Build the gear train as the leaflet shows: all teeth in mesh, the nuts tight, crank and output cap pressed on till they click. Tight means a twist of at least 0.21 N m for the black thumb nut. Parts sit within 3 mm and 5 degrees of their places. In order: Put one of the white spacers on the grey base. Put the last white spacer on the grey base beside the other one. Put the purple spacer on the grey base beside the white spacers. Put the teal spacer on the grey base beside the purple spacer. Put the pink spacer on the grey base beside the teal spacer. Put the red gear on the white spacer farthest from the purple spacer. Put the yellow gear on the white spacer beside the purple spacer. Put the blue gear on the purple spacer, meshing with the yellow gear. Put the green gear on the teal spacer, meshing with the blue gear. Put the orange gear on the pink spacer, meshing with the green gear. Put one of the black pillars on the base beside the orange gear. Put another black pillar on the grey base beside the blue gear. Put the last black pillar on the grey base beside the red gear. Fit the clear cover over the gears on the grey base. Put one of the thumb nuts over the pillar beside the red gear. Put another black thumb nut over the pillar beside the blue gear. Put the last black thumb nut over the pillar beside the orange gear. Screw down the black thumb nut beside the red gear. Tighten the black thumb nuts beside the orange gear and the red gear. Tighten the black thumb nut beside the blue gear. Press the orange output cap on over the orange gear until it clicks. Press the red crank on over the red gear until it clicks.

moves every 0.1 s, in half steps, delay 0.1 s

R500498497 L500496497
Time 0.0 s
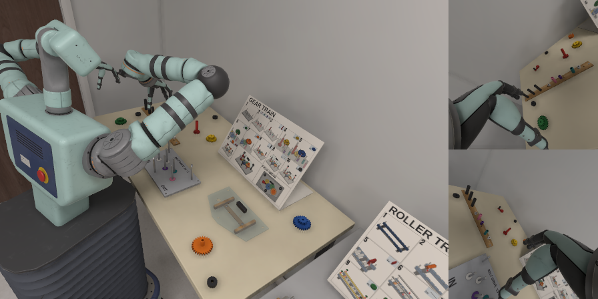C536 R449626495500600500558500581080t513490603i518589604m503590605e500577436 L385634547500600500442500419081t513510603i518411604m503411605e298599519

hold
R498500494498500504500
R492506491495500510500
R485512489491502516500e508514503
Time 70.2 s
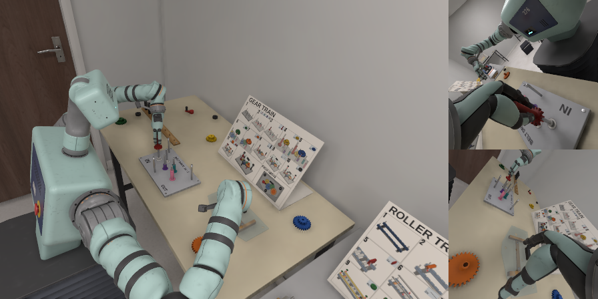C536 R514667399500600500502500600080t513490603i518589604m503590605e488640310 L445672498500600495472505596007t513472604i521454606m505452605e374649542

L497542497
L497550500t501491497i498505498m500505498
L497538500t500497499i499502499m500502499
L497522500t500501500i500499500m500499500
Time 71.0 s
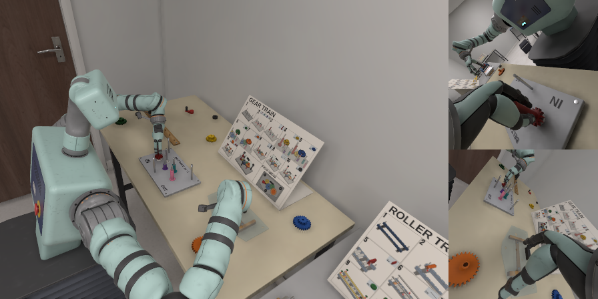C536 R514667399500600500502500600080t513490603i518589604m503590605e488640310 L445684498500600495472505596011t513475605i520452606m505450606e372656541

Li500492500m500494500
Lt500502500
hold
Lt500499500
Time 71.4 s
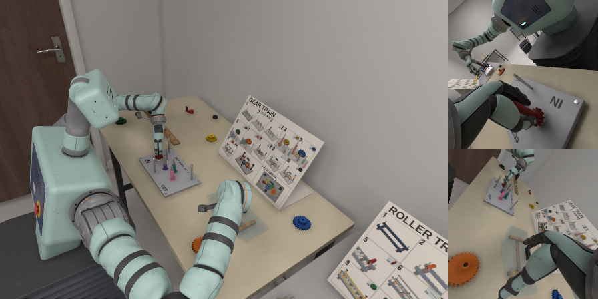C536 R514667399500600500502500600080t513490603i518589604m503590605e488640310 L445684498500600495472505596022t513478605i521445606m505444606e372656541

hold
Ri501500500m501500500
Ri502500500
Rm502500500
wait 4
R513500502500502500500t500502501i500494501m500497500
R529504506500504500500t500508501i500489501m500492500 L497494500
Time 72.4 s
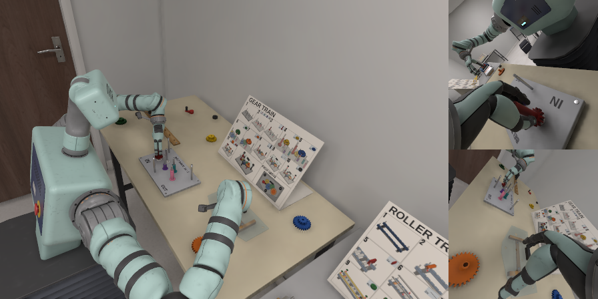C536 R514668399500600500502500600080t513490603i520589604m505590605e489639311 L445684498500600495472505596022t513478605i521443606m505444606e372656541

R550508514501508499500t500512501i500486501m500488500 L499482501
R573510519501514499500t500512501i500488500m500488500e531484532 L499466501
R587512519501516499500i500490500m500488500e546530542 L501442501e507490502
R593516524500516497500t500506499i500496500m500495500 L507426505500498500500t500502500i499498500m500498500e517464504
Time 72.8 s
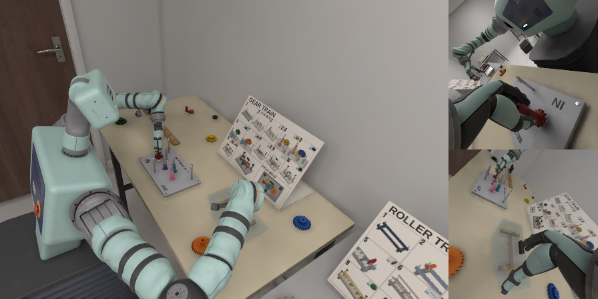C536 R528670403499600500510500599061t513502606i520573605m505577605e495638317 L445679498500600495472505596022t513478605i521443606m505444606e373653542

R595518526500516497500t500503498i500497500m500495500 L516442512500488500500t500508500i499493500m500493500
R592516525500516497500t500503499i501500500m500499500 L526470523500478500500t500513500i500488500m500488500
R578510525500524497500t500505500i500494499m500493499 L533490532500470500500
R564510521500532497500t500501500i500499500m500498500 L537504536500466500500
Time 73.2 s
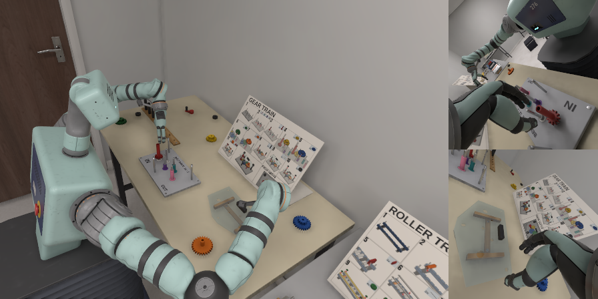C536 R549674409499600500523500597051t513507604i520570605m505572605e505648329 L450669502500600495461504592038t513486605i520435606m505435606e375647542

R557508516500536497500t500506500i500497500m500497500 L540508536500464500500
R553508515500536497500t500501500i500502501m500501501 L544508538503464500500
R553508515500536497500i500502500 L544510538503464500500
R553508515500536497500i500502500 L544510538501464499500
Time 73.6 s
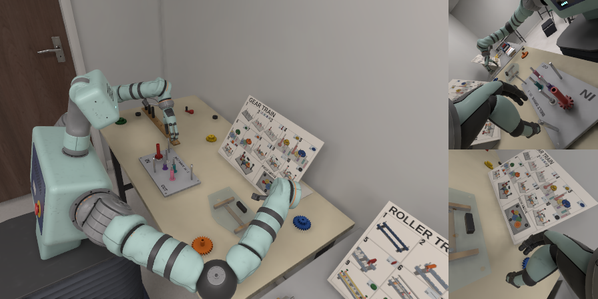C536 R562677413499600500547500588045t513510605i520568606m505569605e508650337 L459671511500600496438503578047t513491605i520431606m505431606e378648542

R551506516500536497500 L544510538501464499500
R551506516500536497500 L546510540503464500500
R553508515500536497500 L544510541503464500500
R552508513500536497500 L544510538501464499500
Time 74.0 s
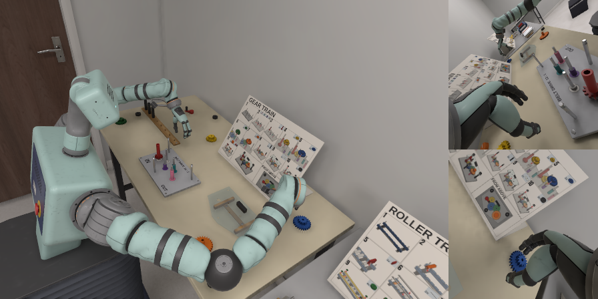C536 R573679416499600500567500574047t513510605i520569605m505569606e511651344 L469674519500600497421502561047t513491605i520431606m505431606e381649542

R543506513500536497500 L544510538501464499500
R536508511500532497500 L544510538503464500500
R528516510500522500500 L544508538503464500500
R518522505 L544510538503464500500
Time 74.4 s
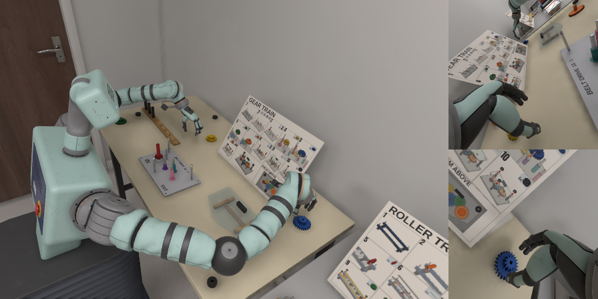C536 R584682419500600500585500553047t513510605i520569605m505569606e514652355 L480677529500600497406501534047t513491605i520431606m505431606e389650541

R507520502500504497500 L544510538503464500500
R500512500 L544510538504464499500
R497504500 L544510538504464499500
R497500500 L543508537503464500500
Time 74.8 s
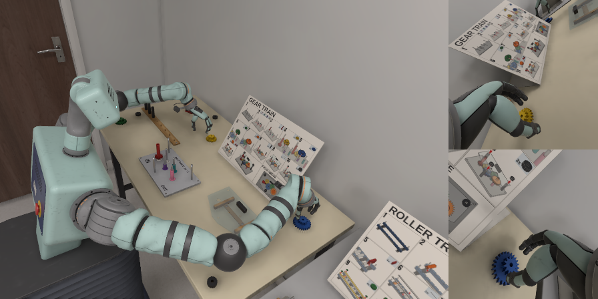C536 R586686420500600500586500550047t513510605i520569605m505569606e514653356 L489679537500600498401500511047t513491605i520431606m505431606e394650540

R497498500 L536508532501466499500
L531508526503468497500
L523518520503478500500
L515526514
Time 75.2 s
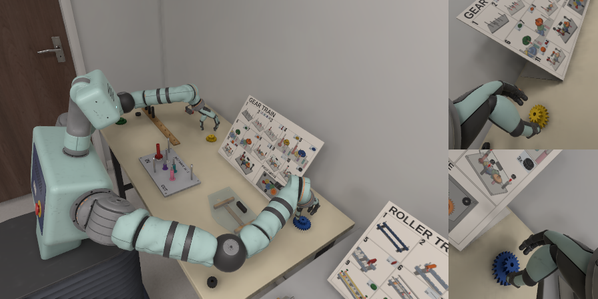C536 R586687420500600500586500550047t513510605i520569605m505569606e514654356 L499682545500600499402500483047t513491605i520431606m505431606e403650536

L507522507501498499500
L501512501
L497506500
hold
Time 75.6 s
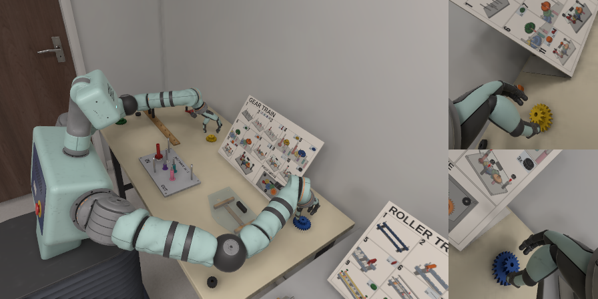C536 R586687420500600500586500550047t513510605i520569605m505569606e514654356 L501686547500600499402500481047t513491605i520431606m505431606e404652536

hold
hold
L499506499
L497514497t500497500i500503500m500503500
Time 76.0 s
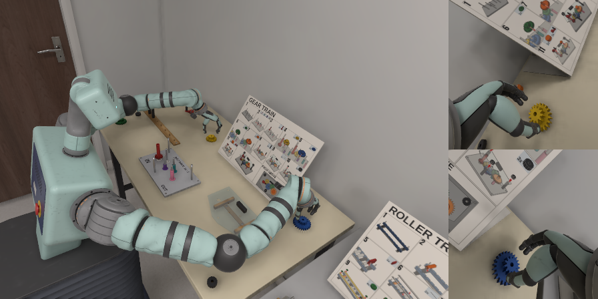C536 R586687420500600500586500550047t513510605i520569605m505569606e514654356 L500687547500600500402500481047t513491605i520431606m505431606e404652536

L496522498t500491500i500508500m500509500
L496526498t500488500i500512500m500513500
L499520499t500488500i500508500m500508500
L499512499503500500500t500496499i499503499m500503499
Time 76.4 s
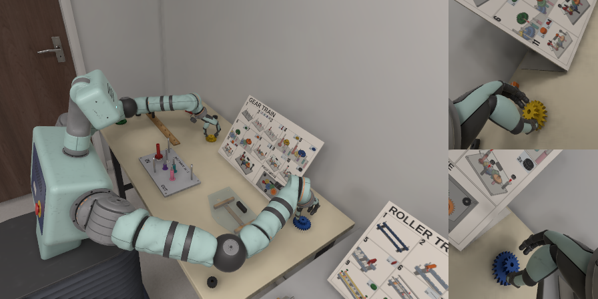C536 R586687420500600500586500550047t513510605i520569605m505569606e514654356 L501693546500600500402500481028t513482605i521441606m505442606e404655535

L496506498t501493498i499504499m500502498
L496504498500500500500t501489497i499507498m500504498
hold
Lt501490498i499508498m500505499
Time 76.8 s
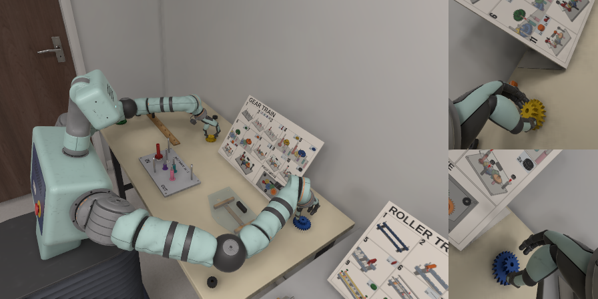C536 R586687420500600500586500550047t513510605i520569605m505569606e514654356 L500694546500600500402500481026t513480604i520441605m505443604e404656535

L499498499
L497486500t501490498m500504499
L495470497
L487446488
L475430474500496500500
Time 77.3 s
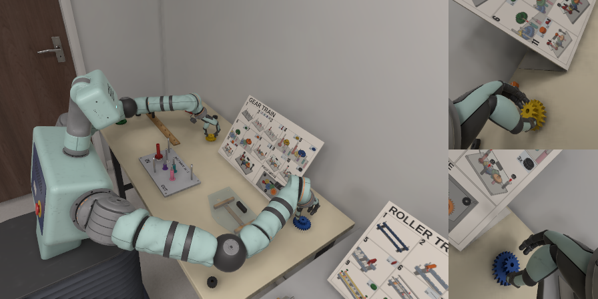C536 R586687420500600500586500550047t513510605i520569605m505569606e514654356 L500690546500600500402500481026t512480604i520441605m505443605e403653536

L461442459500486500500
L451462447500474500500
L441472437499470501500
L435476429499470501500
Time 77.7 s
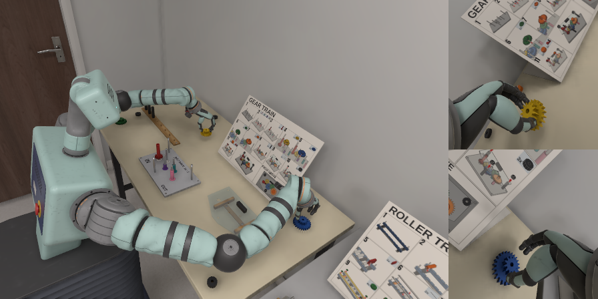C536 R586687420500600500586500550047t513510605i520569605m505569606e514654356 L493680538500600501405501470026t512480604i520441605m505443605e397648539

L432476426499470501500
L431476425499470501500
L432474426499470501500
L432476426500470503500
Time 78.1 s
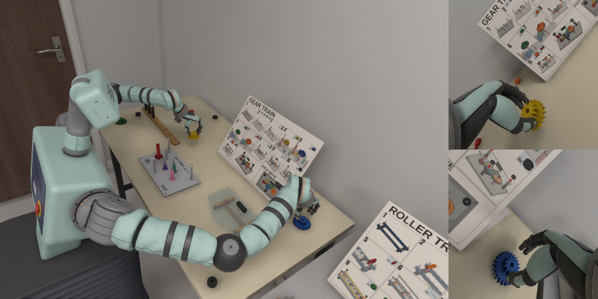C536 R586687420500600500586500550047t513510605i520569605m505569606e514654356 L479675522501600501414501449026t512480604i520441605m505443605e390640541

L432476424500472503500
L432476424499472501500
L434476428499470501500
L439478434500472503500
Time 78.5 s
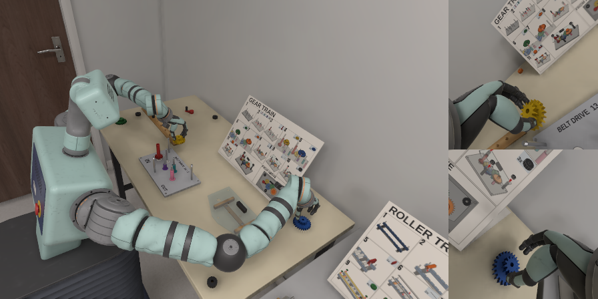C536 R586687420500600500586500550047t513510605i520569605m505569606e514654356 L464670505501600501427501431026t512480604i520441605m505443605e391630540

L456492453500482503500
L475506474500490503500
L488510489
L495510497
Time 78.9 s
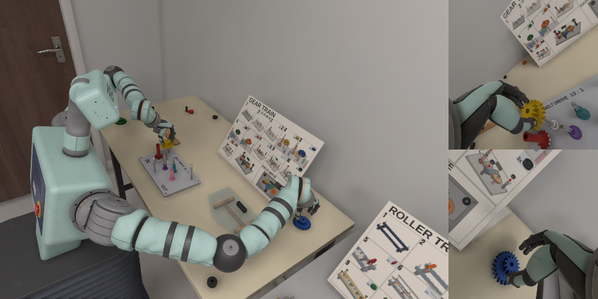C536 R586687420500600500586500550047t513510605i520569605m505569606e514654356 L454669494500600501438501421026t512480604i520441605m505443605e396620536

L496506498499500501500
hold
hold
hold
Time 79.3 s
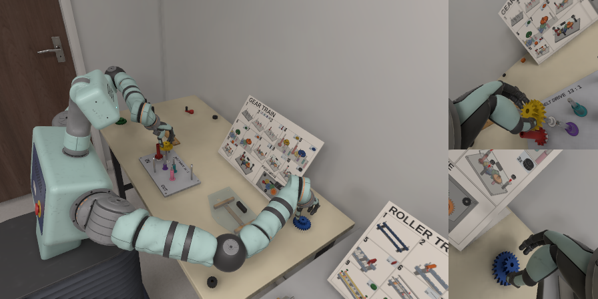C536 R586687420500600500586500550047t513510605i520569605m505569606e514654356 L454671494499600501439500421026t512480604i520441605m505443605e397621536

R499504499 L497498500500496500500
R499514499t500503500i500497500m500497500 L497498500500492497500t502489498m500503500
R499520499t500508500i500492500m500491500 L497500500500490497500
R499524499t500512500i500488500m500487500 L496500498500488497500
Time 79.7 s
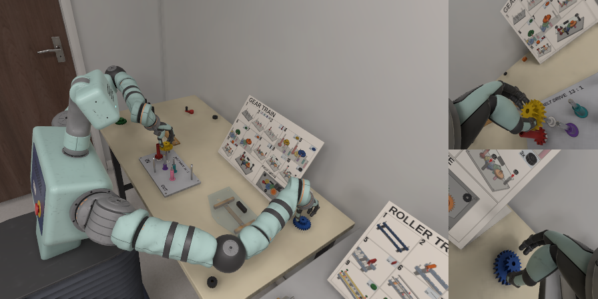C536 R586689420500600500586500550045t513511605i520568605m505568606e514655356 L454671494500600501442501419026t512480604i520441605m505443605e397620536

R497520500t500512500i500489500m500489500 L496498498500488497500
R497512500t500504499i500498499m500498499 L497496500500492497500
R497506500499498501500t500507498i499498499m500497498
Rt501511497i499496499m500495498 L497498500500498500500
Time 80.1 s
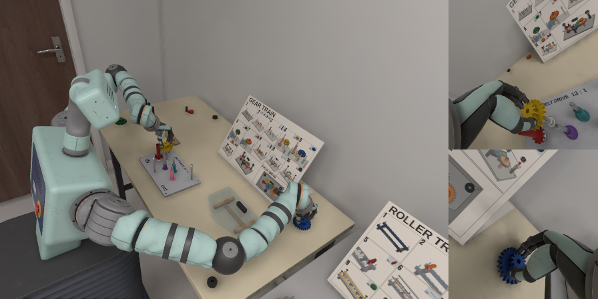C536 R587693419500600500586500551028t513519604i520560605m505559605e513657356 L454671494502600501448502415026t513480604i520441605m505443605e399618535

R497500500500500500500
Rt501511498i500494499
hold
hold
Rt500510498 L500498500501502501500
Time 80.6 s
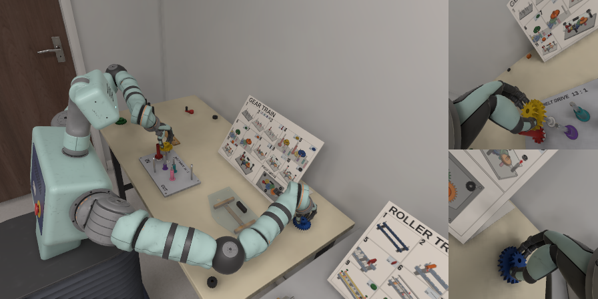C536 R587694419500600500586500551026t513520604i521559605m505558605e513657356 L454672494502600501448502414026t513480604i520441605m505443605e399618535

L500498500503504503500
L499498501504504502500
L499498501503504500500
L499502499
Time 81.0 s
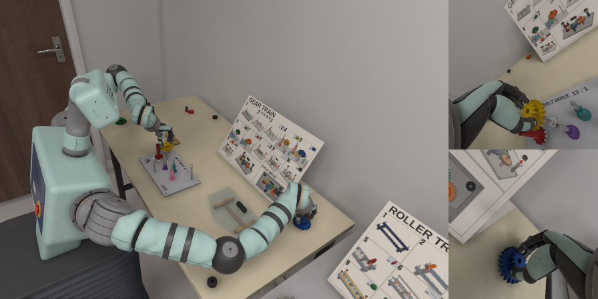C536 R587694419500600500586500551026t513520604i521559605m505558605e513657356 L454672495501600503446503416026t513480604i520441605m505443605e399618534

L499508499
L499510499
L499510499
hold
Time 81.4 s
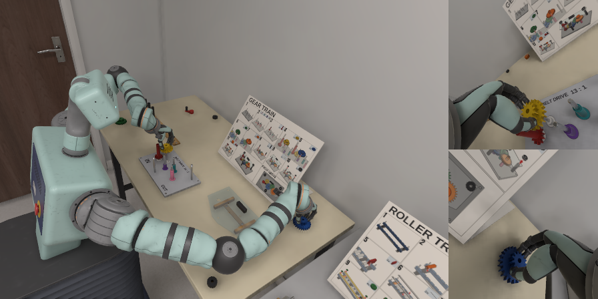C536 R587694419500600500586500551026t513520604i521559605m505558605e513657356 L454674494501600503446503416026t513480604i520441605m505443605e400620535

hold
hold
L497510500
L499524501
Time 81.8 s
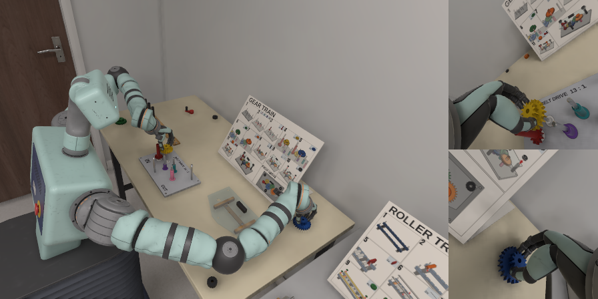C536 R587694419500600500586500551026t513520604i521559605m505558605e513657356 L454676494501600503446503416026t513480604i520441605m505443605e400621535

L500534500
L499542499
L497534500
L497522500t501492498i499505499m500502499
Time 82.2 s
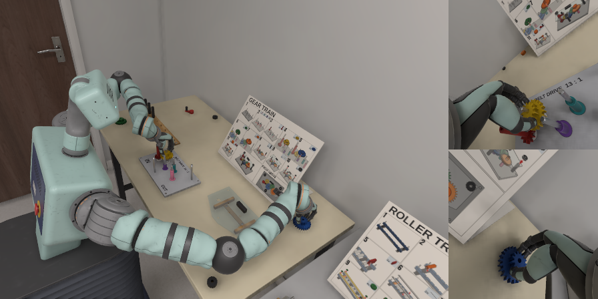C536 R587694419500600500586500551026t513520604i521559605m505558605e513657356 L454684495501600503446503416026t513480604i520441605m505443605e402626535

L499516499t500497500i500502500m500501500e504528504
L499512499t500501500i500499500m500499500e504522502
Lt500501500i500499500m500499500
L499500499t500502500i500498500m500498500
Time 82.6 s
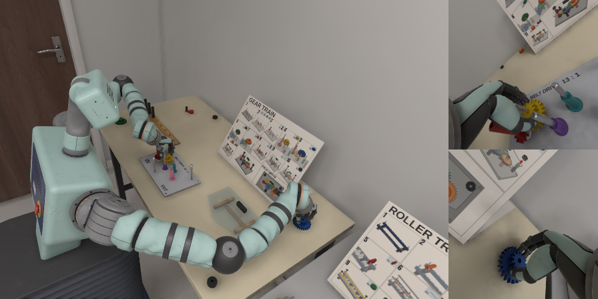C536 R587693419500600500586500551026t513520604i521559605m505558605e513657356 L454687495501600503446503416028t513482605i521440605m505443606e403629536

Lt500502500i500498500m500497500
Lt500506500i500494500m500492500
Lm500491500
Li500497500m500494500
